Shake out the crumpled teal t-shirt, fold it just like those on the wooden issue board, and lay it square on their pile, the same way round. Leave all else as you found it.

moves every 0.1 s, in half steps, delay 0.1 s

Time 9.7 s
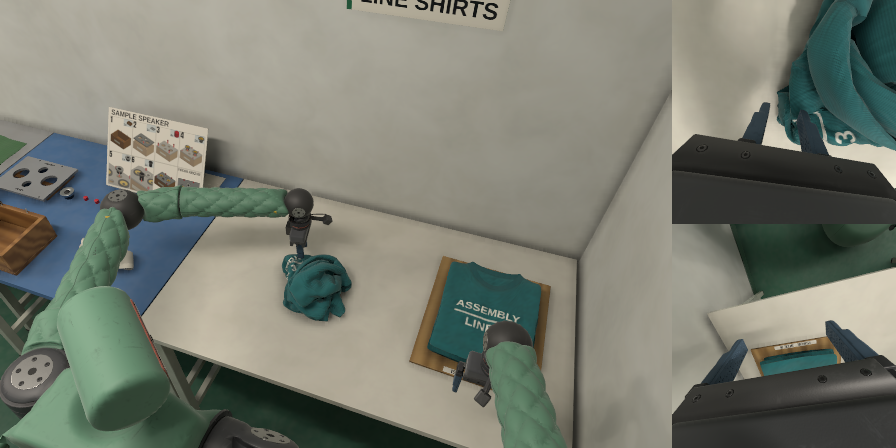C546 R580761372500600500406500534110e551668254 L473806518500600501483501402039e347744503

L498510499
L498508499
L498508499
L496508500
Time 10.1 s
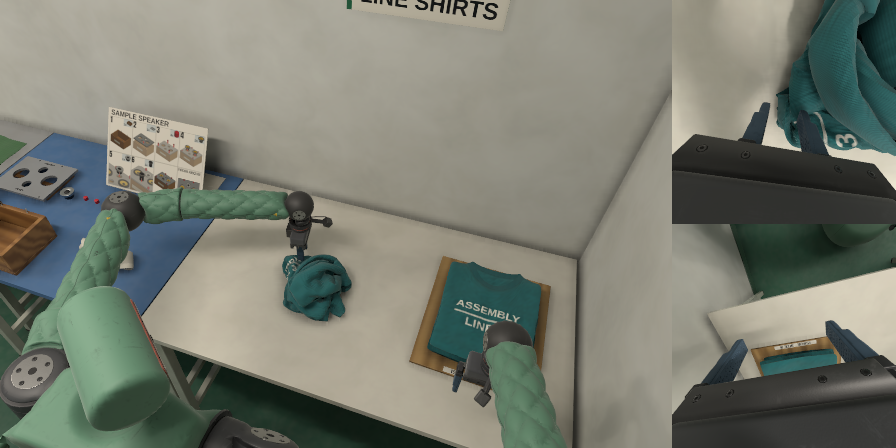C546 R580761372500600500406500534110e551668254 L473809518500600501483501402039e348745503

L496510500
L498510499
L498510499
L498508499
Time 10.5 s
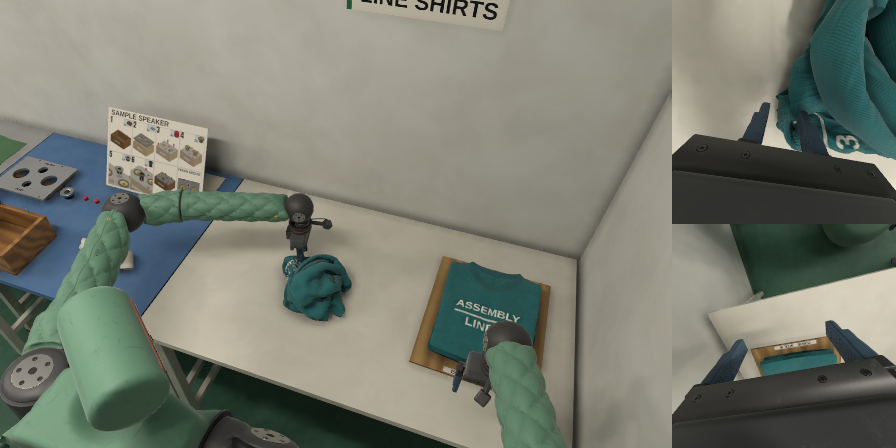C546 R580761372500600500406500534110e551668254 L473811518500600501483501402039e347746503

hold
hold
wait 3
L498494499
L498474499
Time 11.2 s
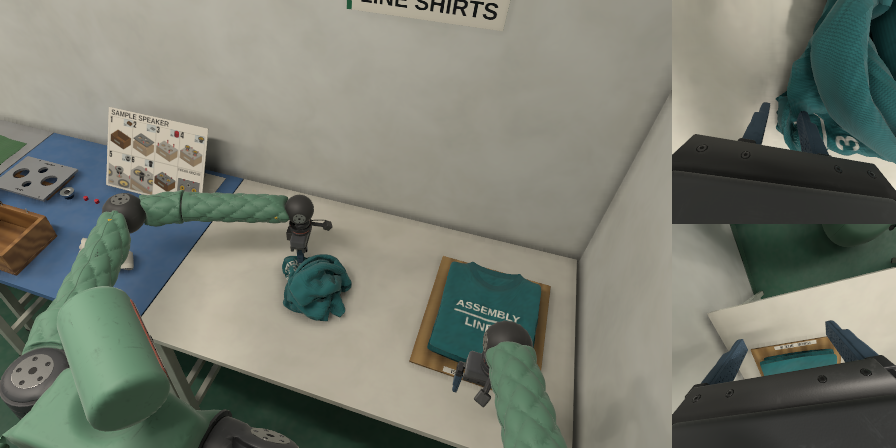C546 R580761372500600500406500534110e552668254 L473813518500600501483501402039e348747503

L499450502
L499440509e509468501
L498444515
L497468512
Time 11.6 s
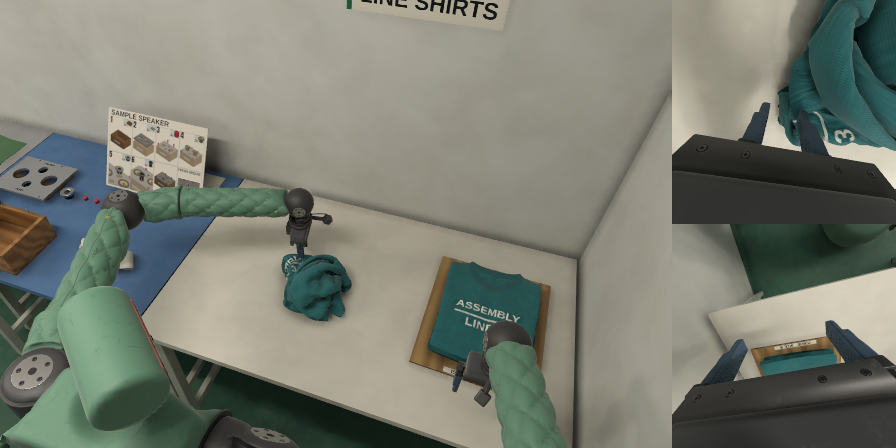C546 R580761372500600500406500534110e551668254 L473805519500600501483501402039e347742503

hold
L497498501
hold
L497498501
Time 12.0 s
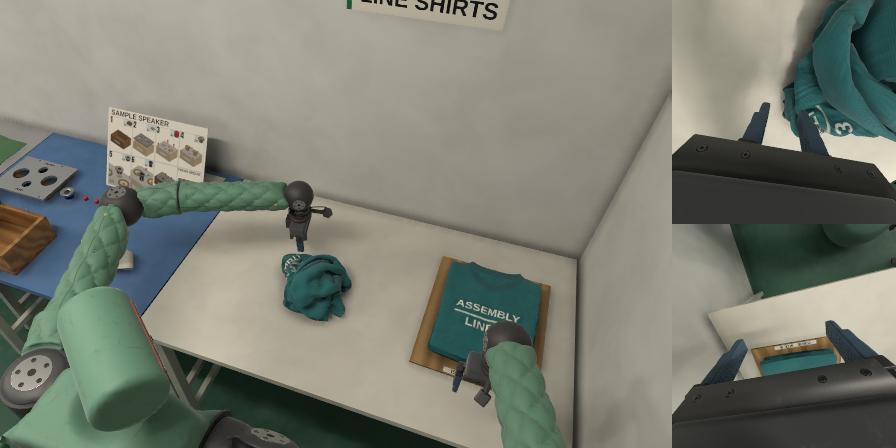C546 R580761372500600500406500534110e551668254 L473801521500600501483501402039e348740503

L497506505
L497514512
L497520512
L496520510
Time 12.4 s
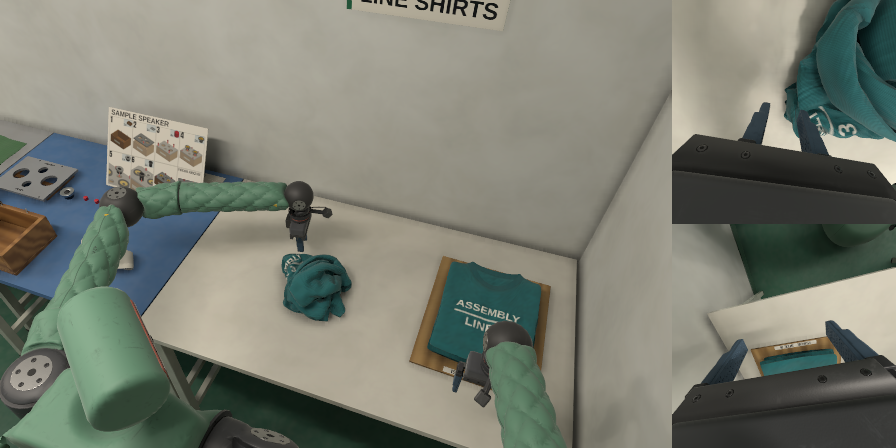C546 R580761372500600500406500534110e551668254 L473803522500600501483501402039e348741503

L498522503
L498522499
L497522493
L495518490
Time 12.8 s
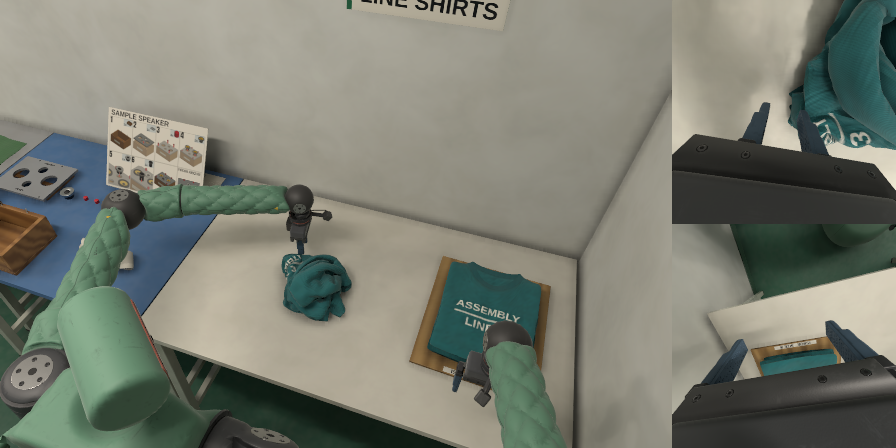C546 R580761372500600500406500534110e551668254 L473808524500600501483501402039e348744503

L494514484
L494512480
L495514485
L498518492
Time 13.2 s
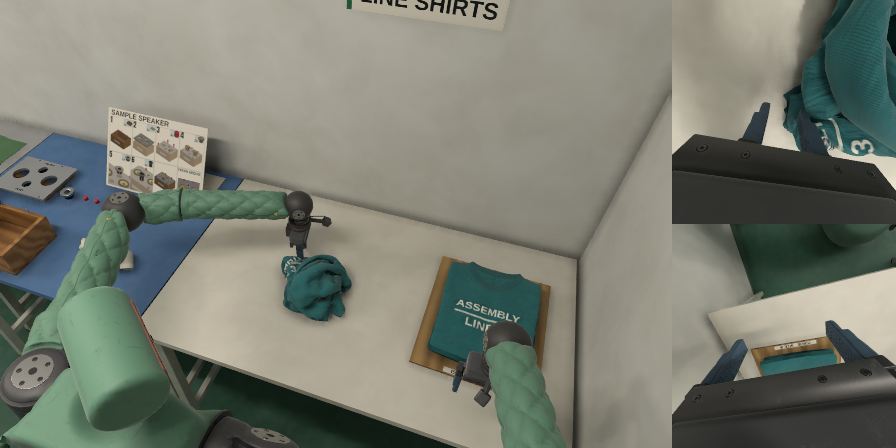C546 R580761372500600500406500534110e551668254 L472812521500600501483501402039e347746503

L499514497
hold
hold
hold
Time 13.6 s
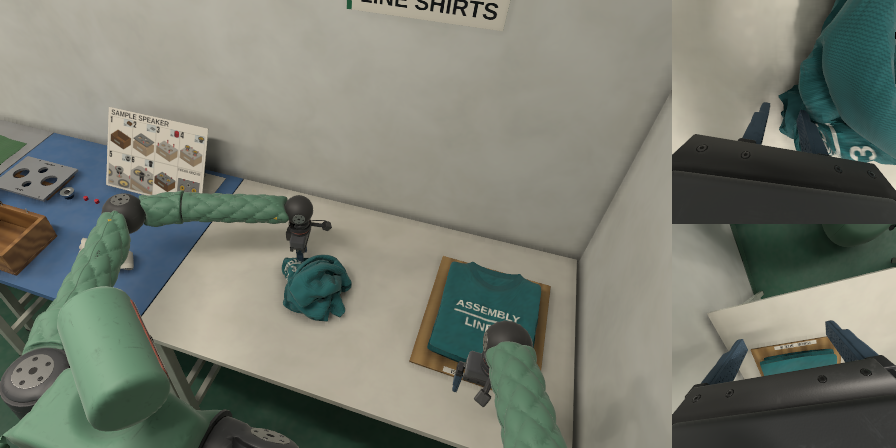C546 R580761372500600500406500534110e551668254 L472815520500600501483501402039e347747503

hold
L497502498
L498506499
L498510499
L498510499
L497512498
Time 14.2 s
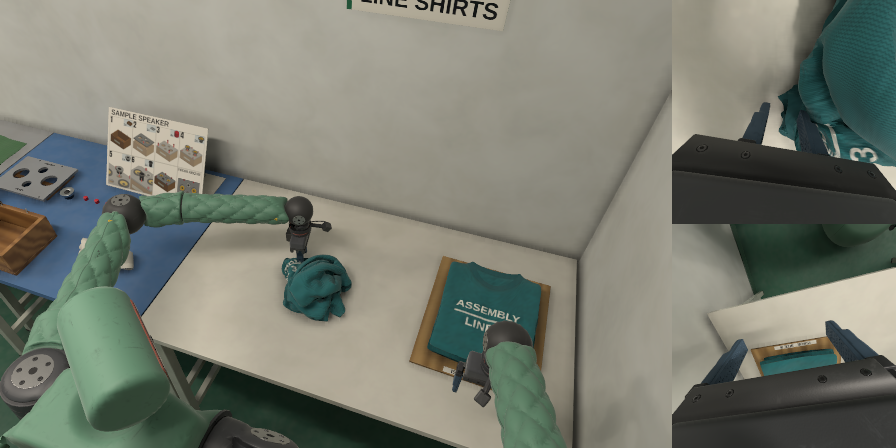C546 R580761372500600500406500534110e551668254 L472816520500600501483501402039e347748503

L497512498
L498496499
L498496499
hold
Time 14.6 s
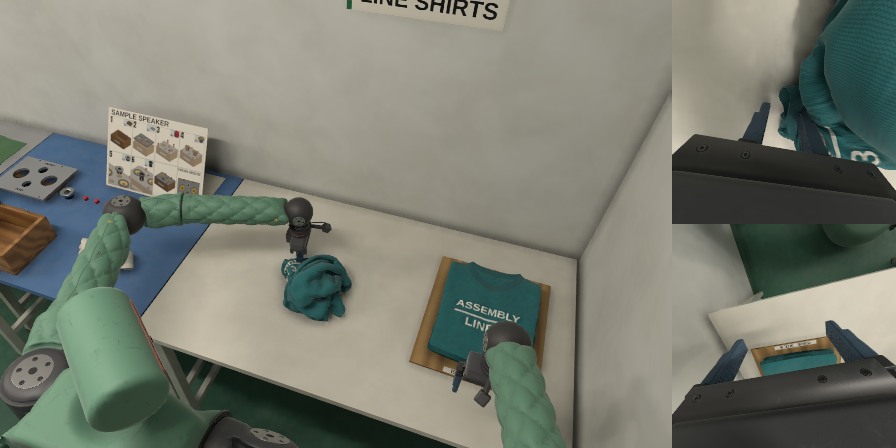C546 R580761372500600500406500534110e552668254 L472816520500600500483500402039e347748503

hold
hold
hold
hold
hold
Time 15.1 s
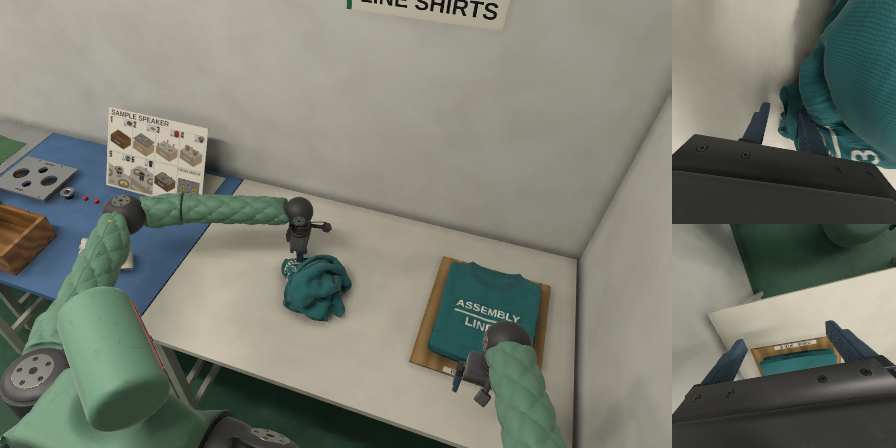C546 R580761372500600500406500534110e551668254 L472816520500600500483500402039e347748503

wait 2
L498502499500500500491
L498504499500500500481
hold
L496502500
L496500500
